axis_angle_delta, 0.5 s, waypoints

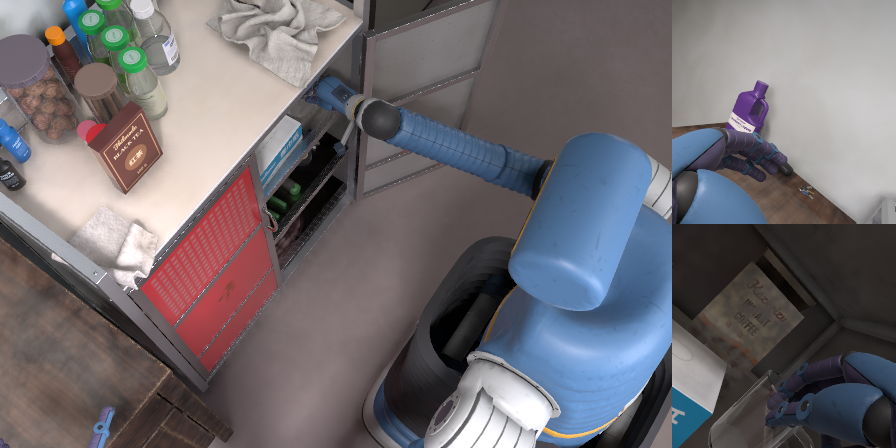R 739 -266 686, 52 -8 -85, 84 -13 53, 0, tips 19 61 141, 25 78 145, 6 75 145, -9 29 61. L 508 587 1169, 78 -53 -34, -57 -82 -3, 116, tips 15 27 139, 23 -111 142, 6 -111 142, -11 -111 137. Camera 150 465 2085, 24 -33 -91, -81 -59 0

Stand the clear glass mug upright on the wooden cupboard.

right position: -3.1 3.2 0.0; rotation: -0.01 -0.01 -1.00 35.7; gripper: 0.0; thumb: 0.3 1.9 -0.8; index: -0.1 -0.9 -0.1; middle: 0.0 -0.9 -0.2; ring: 0.0 0.0 0.0
left position: 0.0 0.0 0.0; rotation: 0.73 -0.68 -0.07 0.1
